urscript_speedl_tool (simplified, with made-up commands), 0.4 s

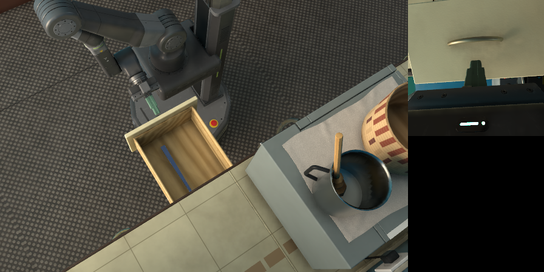R -111 1274 566, 50 34 -79, 85 0 53, 0. Camera 1385, 5 94 35, 100 -5 0

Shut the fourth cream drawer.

speedl(in_tool([-0.045, -0.001, 0.173, 0.00, 0.00, 0.00]), a=5)
rq_move(254)
